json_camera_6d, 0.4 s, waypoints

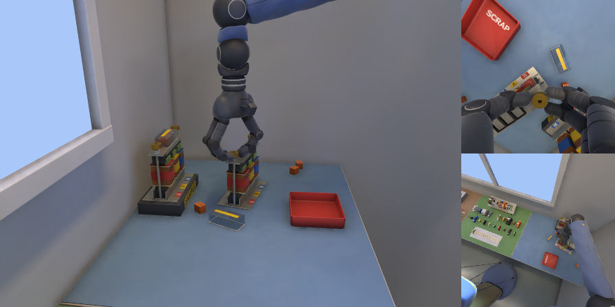R 11 9 952, 2 94 34, -87 18 -46, 23, tips 0 -23 159, 15 22 160, -15 22 160. Base. Camera 1322, -1 -94 -34
{"arm": {"position": [0.011, 0.009, 0.952], "rotation": [0.491, 0.285, -0.824, -0.871, 0.179, -0.457], "gripper": 0.023, "thumb": [0.000, -0.023, 0.159], "index": [0.015, 0.022, 0.160], "middle": [-0.015, 0.022, 0.160]}, "base": [0.000, 0.000, 0.000]}

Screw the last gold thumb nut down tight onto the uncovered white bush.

{"arm": {"position": [0.009, 0.009, 0.953], "rotation": [0.964, 0.080, -0.253, -0.265, 0.329, -0.906], "gripper": 0.023, "thumb": [0.000, -0.023, 0.159], "index": [0.015, 0.022, 0.160], "middle": [-0.015, 0.022, 0.160]}, "base": [0.000, 0.000, 0.000]}
